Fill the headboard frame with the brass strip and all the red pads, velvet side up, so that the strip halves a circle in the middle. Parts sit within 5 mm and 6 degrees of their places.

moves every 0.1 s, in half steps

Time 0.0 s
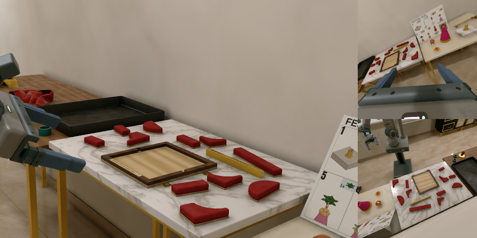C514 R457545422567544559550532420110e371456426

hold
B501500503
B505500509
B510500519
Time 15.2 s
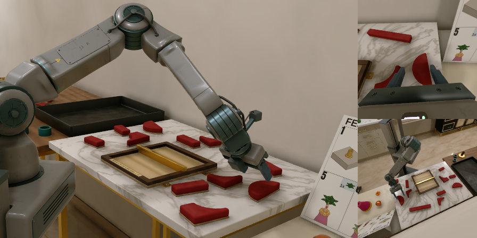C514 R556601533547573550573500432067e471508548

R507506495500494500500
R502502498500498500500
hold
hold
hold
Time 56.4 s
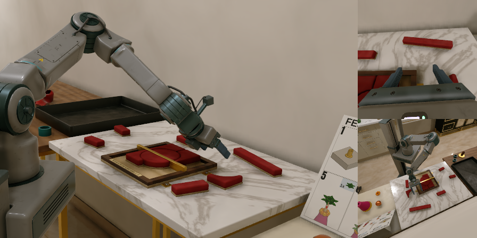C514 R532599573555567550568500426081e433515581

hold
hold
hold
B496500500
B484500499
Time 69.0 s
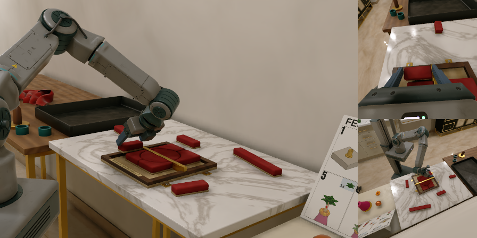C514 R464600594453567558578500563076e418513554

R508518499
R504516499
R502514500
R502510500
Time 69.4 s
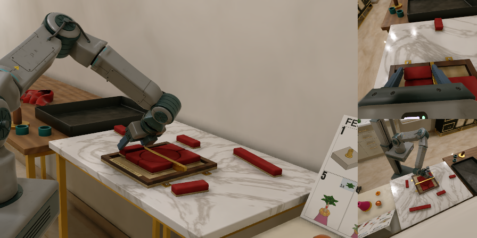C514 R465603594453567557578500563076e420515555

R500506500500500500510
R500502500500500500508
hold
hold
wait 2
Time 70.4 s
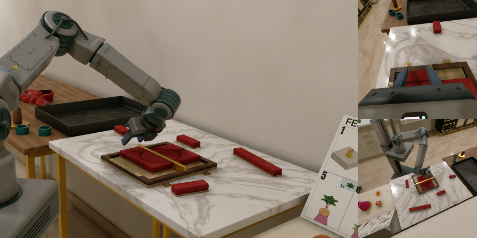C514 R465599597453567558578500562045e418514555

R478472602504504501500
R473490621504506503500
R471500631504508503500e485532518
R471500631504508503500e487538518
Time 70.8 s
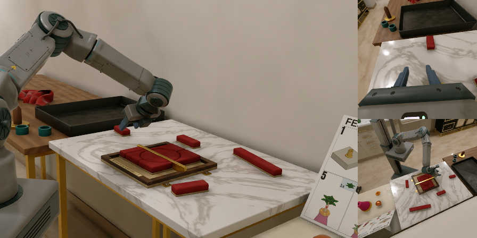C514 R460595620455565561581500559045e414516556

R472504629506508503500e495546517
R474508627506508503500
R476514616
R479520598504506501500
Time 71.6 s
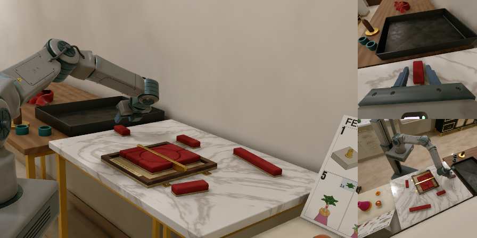C514 R452600656457561567584500554045e417533561

hold
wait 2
R495514507
R491526515498502500500
R491532517
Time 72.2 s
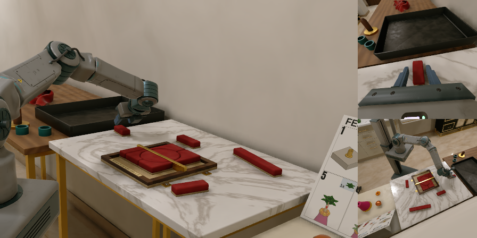C514 R451602658458561567585500553045e417535561

R494526511
R497516508
R499508504
R500504502
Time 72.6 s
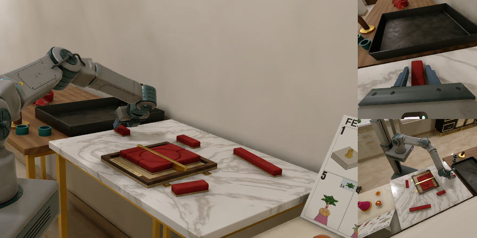C514 R450606660458562567585500553045e417539562

R500502500500500500485
hold
hold
hold
R500498500
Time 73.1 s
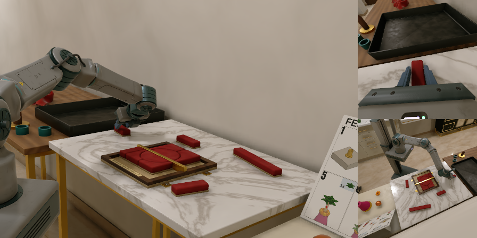C514 R450607660458562567585500553034e418539562

R500486500
R500470498
R504448487500506500500
R513434470500512500500
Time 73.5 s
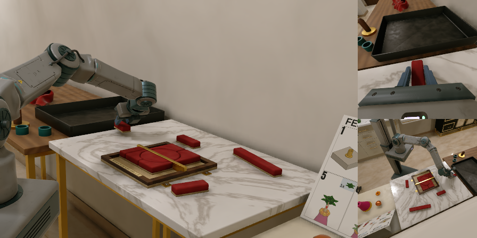C514 R451601659459561567586500552034e416534561

R526440442500524498500
R539460417500534498500
R543482404500540500500e445424480
R544494398498540500500e453438480
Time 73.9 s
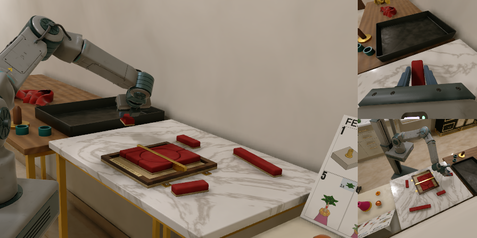C514 R458592643475561575595500532034e406516558

R546500396498542500500e463448479
R548500397500542500500e469454478
R549500395500542500500
R549502395498544500500
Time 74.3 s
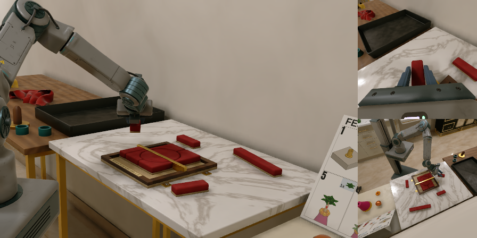C514 R467592622498561579600500502034e399506553

R549502395498544500500
R549500393500544500500
R549500393500544500500
R551500393500544500500e487486492
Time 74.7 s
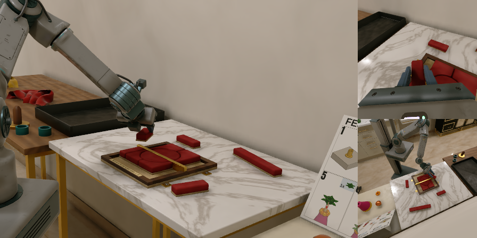C514 R477592599523561576596500470034e396500549

R549502393498544500500e489494496
R549504393498544500500
R549508391500544500500
R549512393500544498500
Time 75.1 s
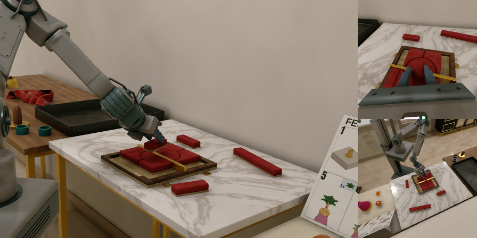C514 R488593576545562564582501442034e395499549

R545516404500540498500
R536516419498534500500
R526516442498524500500
R516512464500514500500
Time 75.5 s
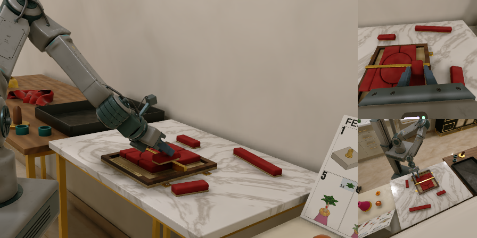C514 R495596559560562551565500424034e397503551

R507508485500506500500
hold
hold
hold
hold
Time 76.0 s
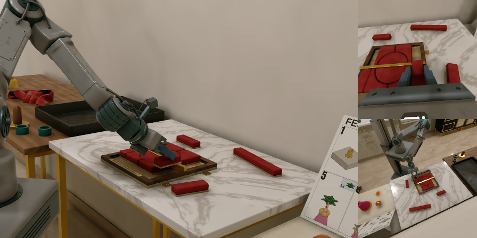C514 R496597557561562550563500422034e398504552

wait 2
R496506499
R494512497
R496516497
R500516500
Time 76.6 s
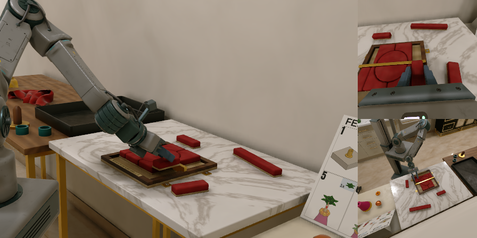C514 R496599557561562550563500422034e397506553

R501518504
R501518508
R501516506
R502512502
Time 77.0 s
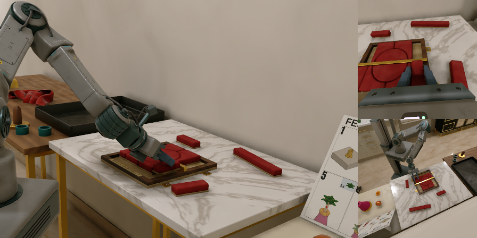C514 R496603558561562550563500422034e398509555

R500508500
R500506500500500500510
R500504500500500500508
hold
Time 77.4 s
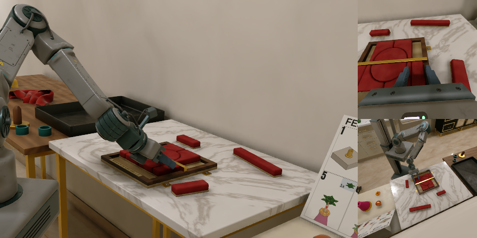C514 R496604558561562550563500422042e398511555

hold
hold
hold
R500488498
R503476492500502500503
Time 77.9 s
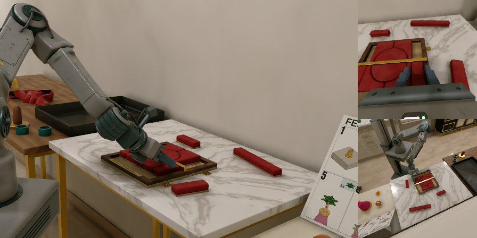C514 R496603558561562550563500422042e398510555

R513466474500508502500
R525466451497514504500
R537478427497520504500
R546494410497524506500
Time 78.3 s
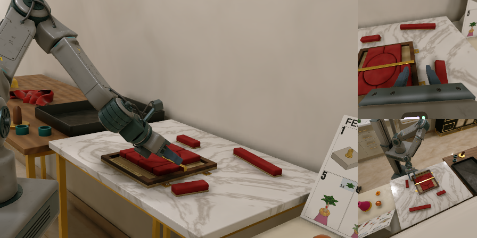C514 R502597546565564542554500416045e402503551

R544508412497524506500
R538514423497520506500
R525518450497514504500
R515518472498508502500
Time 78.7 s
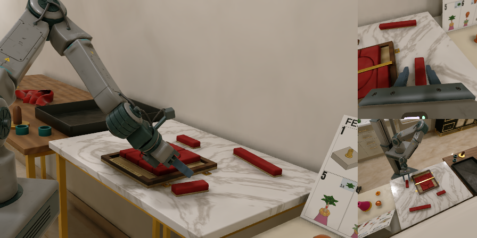C514 R509600533567567532543500410045e412504551

R506512489
hold
hold
hold
hold
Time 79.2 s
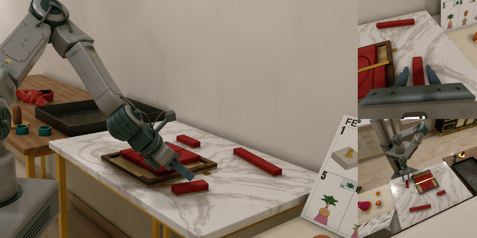C514 R509601532568567531542500409045e414505551

R510512504
R519524507
R519528507
R513524504
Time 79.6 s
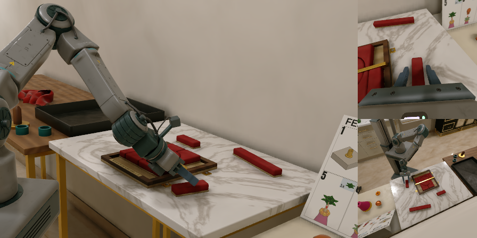C514 R512606533568567531542500409045e416509553

R506516503
R504510503
hold
R500502500500500500485
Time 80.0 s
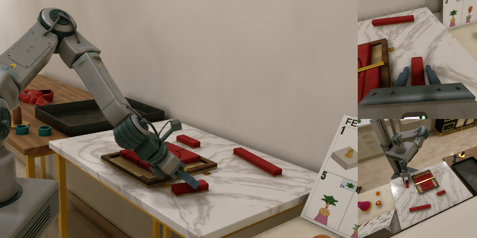C514 R513608533568567531542500409045e417512554

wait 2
R500500500
R500498500
R500488500
R500472502
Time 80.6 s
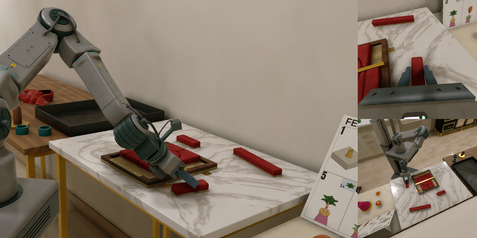C514 R513607533568567531542500409034e417511554

R496448513
R491432531500498500500
R479444565500494500500
R467468596500490500500
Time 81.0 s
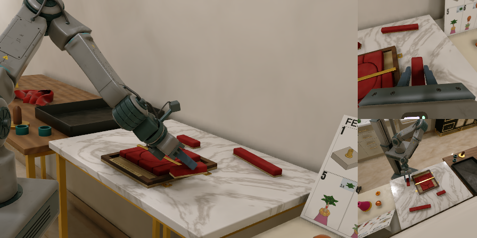C514 R511595540567567533544500410034e410499548

R462488615500488500500
R461496619500488500500
R461500619500490500500
R459500619500490500500
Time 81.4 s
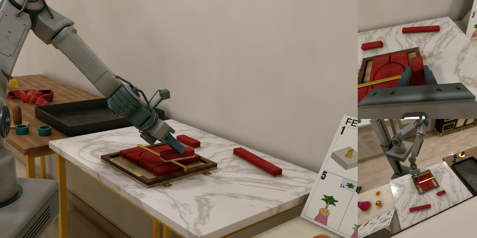C514 R503594565564567538551500414034e398497548

R460500617500488500500
R462502617500488500500
R462506617502488500500
R460508615502490500500
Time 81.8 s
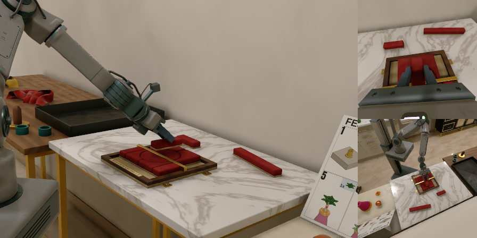C514 R494594589561567543558500418034e393499548

R464512603500490500500
R471516588500492500500
R479516561500494500500
R488512536500496500500
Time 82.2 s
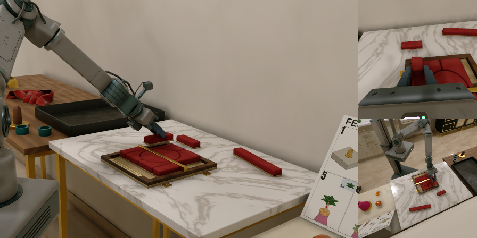C514 R488597608558567546562500422034e392502551

R496506513
R499502504
hold
hold
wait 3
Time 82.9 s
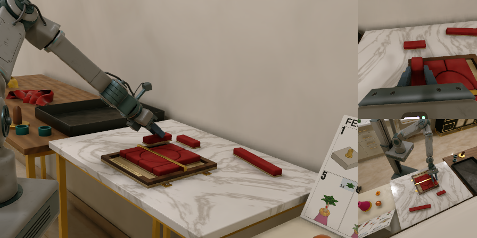C514 R487598610558567546563500422034e392503551

R500508498
R500516498
R501520496
R499518494
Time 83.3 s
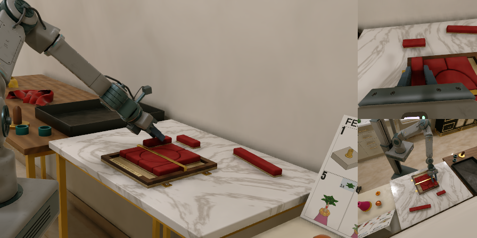C514 R487601609558567546563500422034e392506553

R499514494
R500514498
R500510500
R500506500500500500510
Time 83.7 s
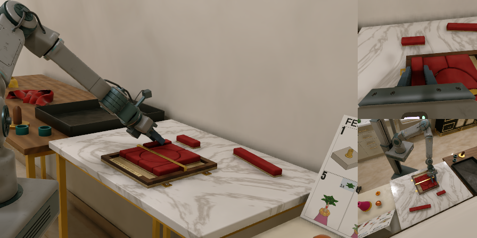C514 R487604609558567546563500422037e391509554

R500502500500500500508
hold
R500500500
hold
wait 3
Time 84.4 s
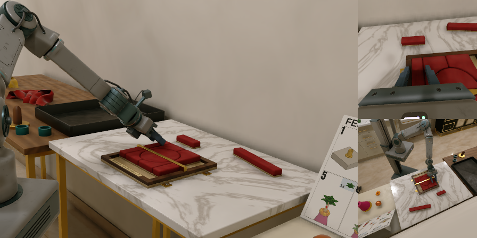C514 R487604609558567546563500422042e390509554

R500488500
R503474494500500500540
R510456477500500500540
R520450457500500500540
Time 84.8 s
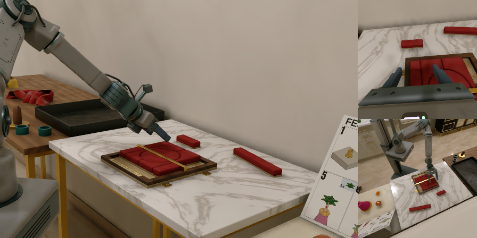C514 R488597606558567546563500422097e391504552

R533464429500502500527
R543486406e520478487
R549498395500502500500
R549500395502502500500
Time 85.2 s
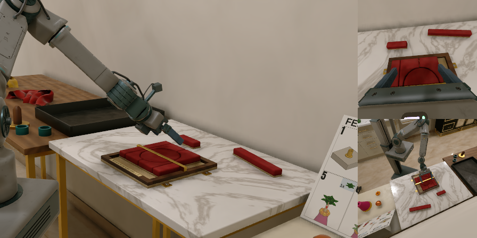C514 R497594586559567546562500421109e395499548

R542510408
R536518423500502500500
R525520448
R513518470
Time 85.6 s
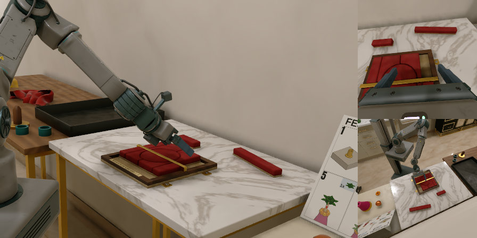C514 R504598572559567546561500421109e402501550

R504512487
hold
hold
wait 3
R500500502
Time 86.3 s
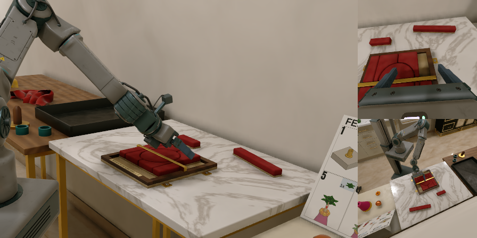C514 R504599571559567546561500421109e403502551

hold
hold
hold
B503500500
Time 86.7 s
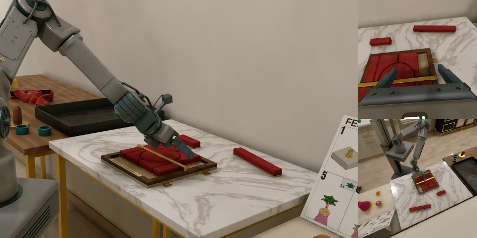C514 R504599572559567546561500421109e403502551

B513500500
B526500500
B540500500
B550500500
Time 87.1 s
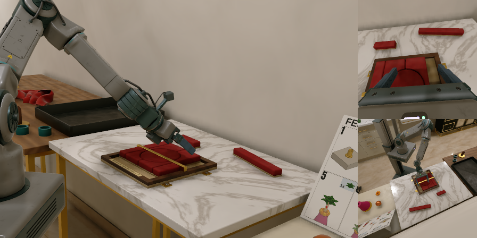C514 R505598583559566546561500421109e404502560

B558500500
B563500500
B565500500
B563500500
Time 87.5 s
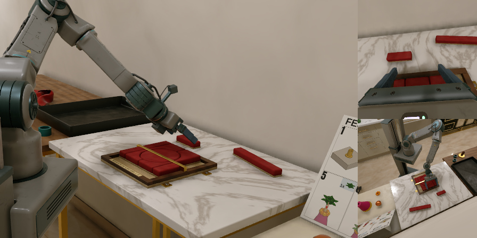C514 R508599610559567546561500421109e406502586

B558500501
B550500501
B539500500
B526500500
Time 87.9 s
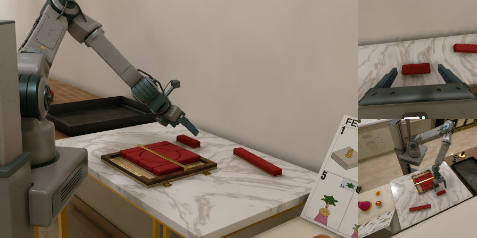C514 R510599630559567545561500421109e408502607

B512500500
hold
hold
hold
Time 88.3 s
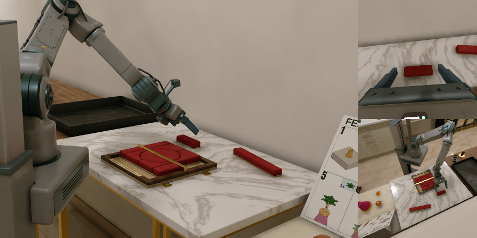C514 R510599631559567546561500421109e408502610

hold
hold
R509520506
R519540509
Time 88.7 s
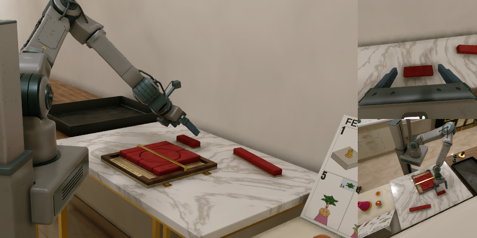C514 R511601632559567546561500421109e409504611

R518544511
R513530508500502500500
R506516503
R504510503
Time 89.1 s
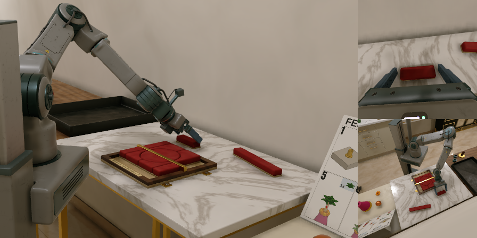C514 R513607633559567545560500420109e412511614

hold
R500502500500500500485
hold
hold
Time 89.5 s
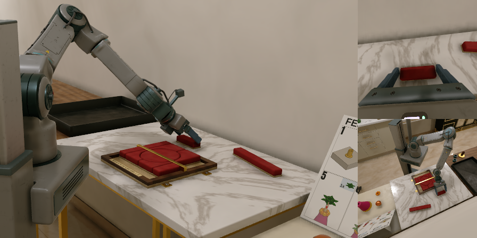C514 R513607633559567545560500420098e412511615

hold
R500498500
R500486500
R500470498
R500448486500508500500
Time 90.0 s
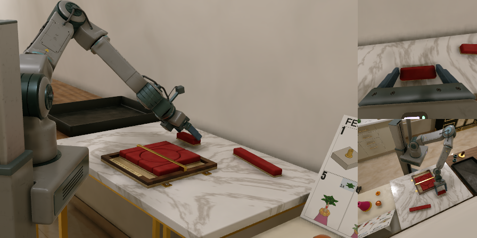C514 R514603633560567545560500420098e412509613

R501434472500520500500
R503446450500536500500
R504470430500550500500
R505490422500558500500
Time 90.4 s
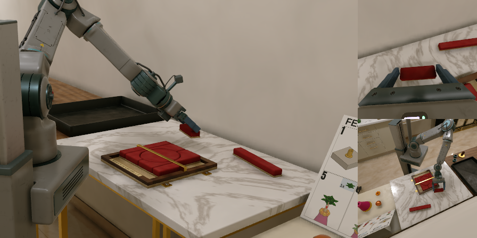C514 R514594621570567526535501406098e406499608

R506496420498560500500
R506500420498558500500
R504500419500558500500
R504500419500558498500
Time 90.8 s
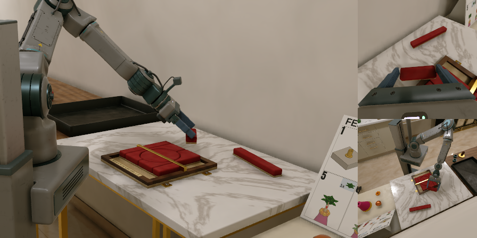C514 R515594604574567495493501400098e403499608

R504500419498558500500
R504500419498558500500
R502502419500558500500
R501504421500558500500
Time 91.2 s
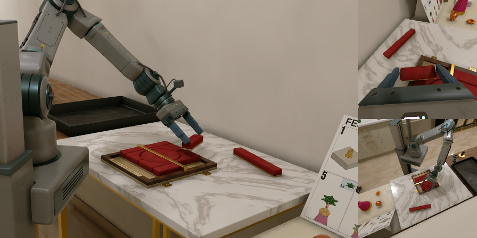C514 R515594587566567465453500412098e407500609

R501508421500556500500
R502512429500550500500e541522509
R500514439500544500500
R499512459500532500500
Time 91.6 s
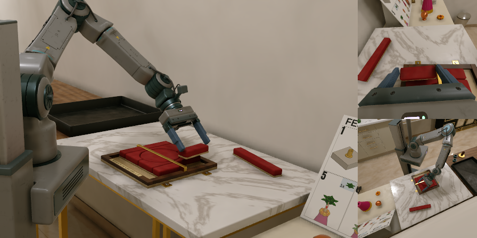C514 R516597573550567445425500433098e416504610

R500508474500518500500
R500504488500508500500
hold
hold
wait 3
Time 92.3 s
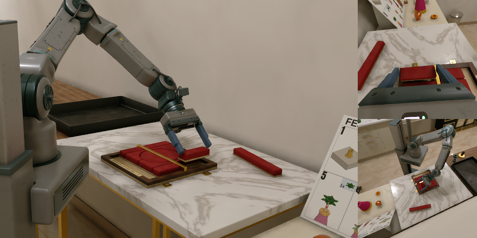C514 R516598571547567442422500437098e419505610

hold
hold
hold
R500500498
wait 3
R500510500
R498522498
